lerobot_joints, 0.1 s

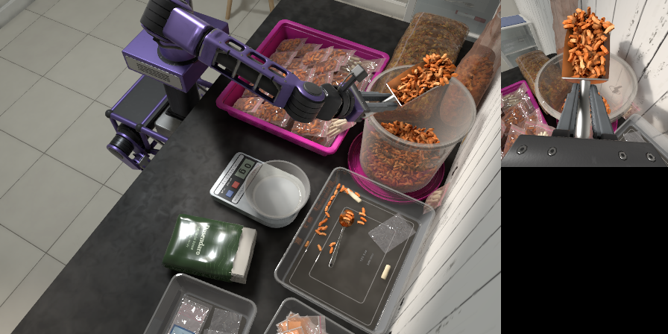R joints 55 53 55 73 26 50 98, 694 -78 308, 54 71 -44, 76 -64 -10, 16. Torso joints 54. Camera 801 -807 1114, -31 44 -84, 86 50 -6
{"j1.pos": 54.6, "j2.pos": 53.0, "j3.pos": 55.1, "j4.pos": 73.5, "j5.pos": 25.8, "j6.pos": 50.0, "j7.pos": 97.7, "grip.pos": 20, "t1.pos": 53.7}

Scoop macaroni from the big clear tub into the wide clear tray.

{"j1.pos": 55.2, "j2.pos": 53.2, "j3.pos": 54.7, "j4.pos": 72.9, "j5.pos": 25.9, "j6.pos": 50.6, "j7.pos": 97.5, "grip.pos": 0, "t1.pos": 53.8}
